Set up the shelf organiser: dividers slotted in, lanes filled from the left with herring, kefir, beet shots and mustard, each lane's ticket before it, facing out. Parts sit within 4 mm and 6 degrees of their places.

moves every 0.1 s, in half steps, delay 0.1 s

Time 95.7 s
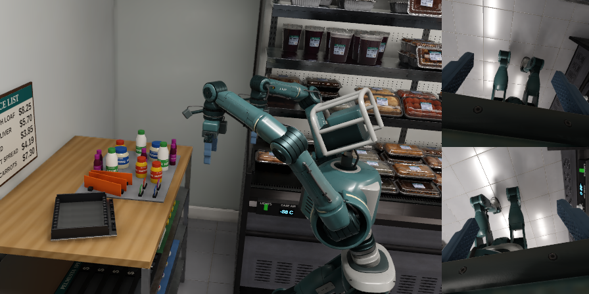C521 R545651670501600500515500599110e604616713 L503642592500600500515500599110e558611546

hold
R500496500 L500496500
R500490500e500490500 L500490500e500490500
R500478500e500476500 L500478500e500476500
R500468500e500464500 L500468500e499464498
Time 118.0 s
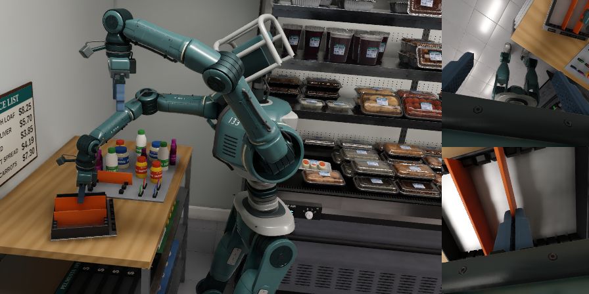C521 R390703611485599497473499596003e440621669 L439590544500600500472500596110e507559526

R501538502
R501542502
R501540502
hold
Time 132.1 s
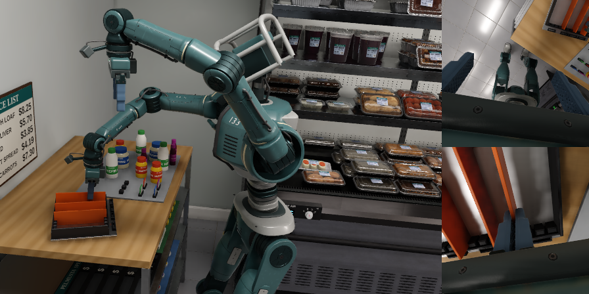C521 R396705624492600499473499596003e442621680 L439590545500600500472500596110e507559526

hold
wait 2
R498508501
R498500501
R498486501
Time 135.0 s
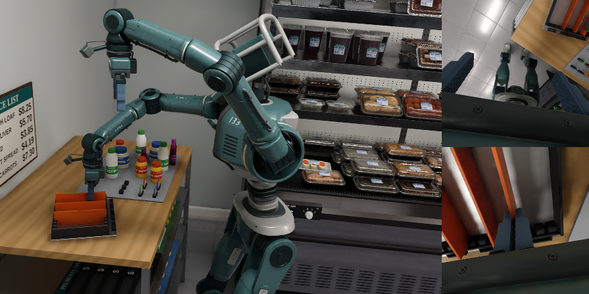C521 R396706624494600500473499596003e442622679 L439590545500600500472500596110e507559526

hold
R500532500
R500546500
R500546500
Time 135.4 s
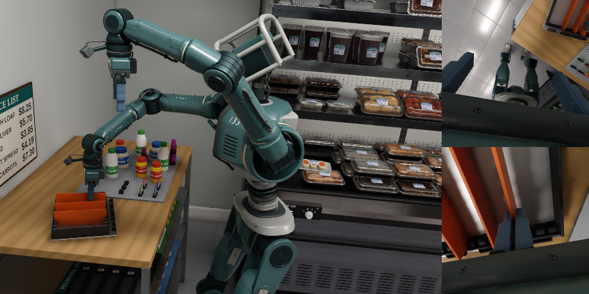C521 R396707624495600500473499596003e442623679 L439590544500600500472500596110e507559526

R500538500
hold
hold
hold
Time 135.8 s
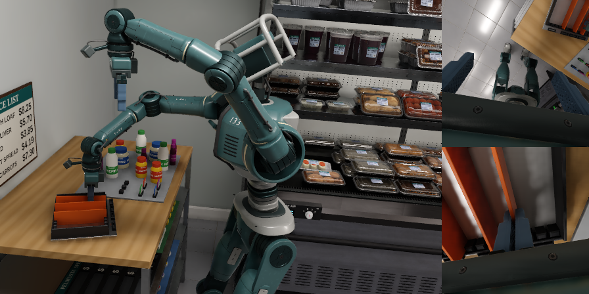C521 R396709624496600500473499596003e441625677 L439590544500600500472500596110e507559526

R500508500
R500480500
R500462500e501470508
R499450498e500470504
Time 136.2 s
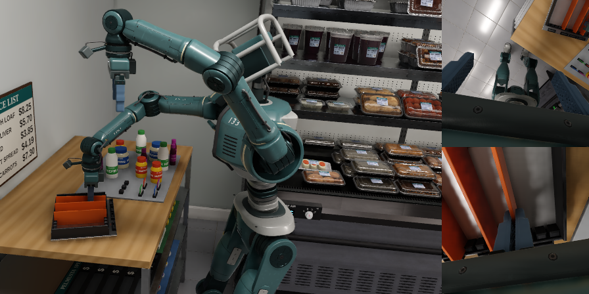C521 R396709624497600501473499596003e442624678 L438591544501600500472500596110e507559526

R499448498
R499456498
R500474500
hold
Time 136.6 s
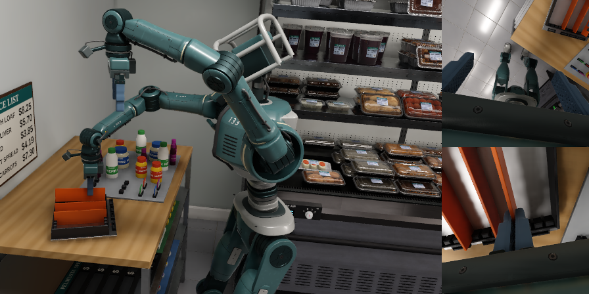C521 R396700624497600500473499596003e442619679 L438590544500600500472500596110e507559526

hold
hold
R503512501502500495500
R503522501502500493500
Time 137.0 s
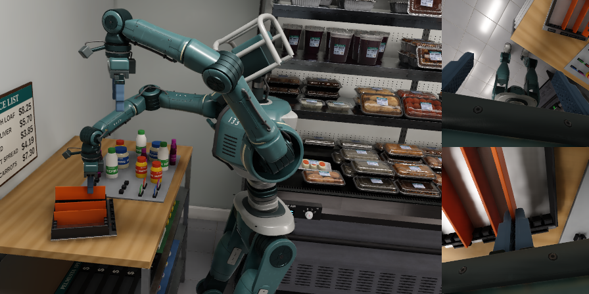C521 R396699624497600500473499596003e442619679 L438590544500600500472500596110e507559526

R500526500502500493500
R500524500
R500522500500500500500
R502522499
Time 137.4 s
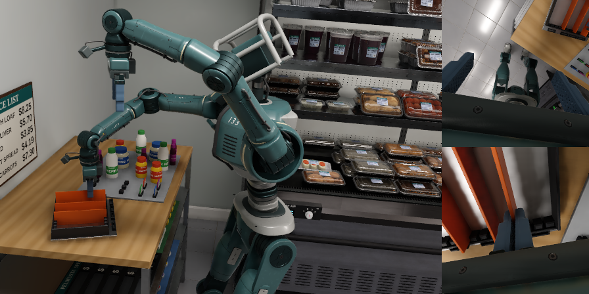C521 R396704624501600501473499596003e441622677 L438590544500600500472500596110e507559526

R503526501
R503528501
R503524501
hold
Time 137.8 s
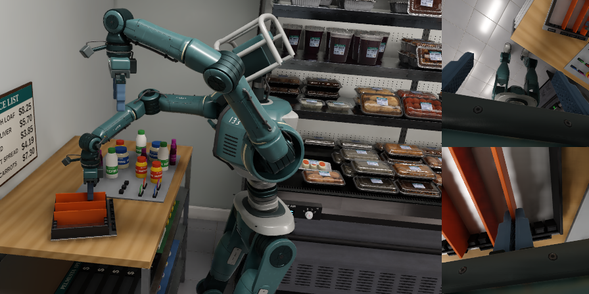C521 R396706624498600501473499596003e441623677 L439590545500600500472500596110e507559526

hold
hold
R500532500
R500546500
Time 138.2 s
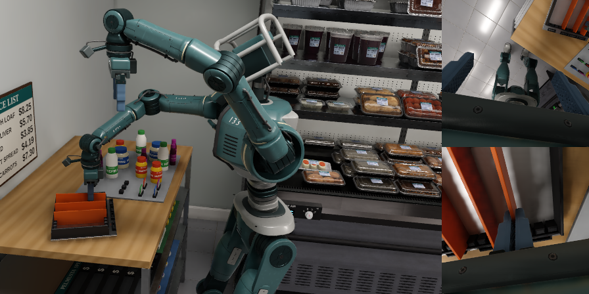C521 R396706624498600501473499596003e441623677 L439590544500600500472500596110e507559526

R500548500
R500540500
hold
hold
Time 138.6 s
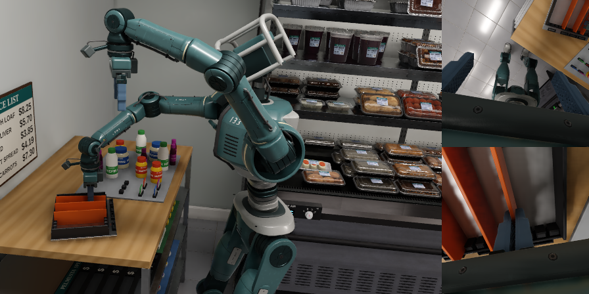C521 R396709624500600501473499596003e441625676 L439590545500600500472500596110e507559526

hold
R500508500
R500482500
R500464500
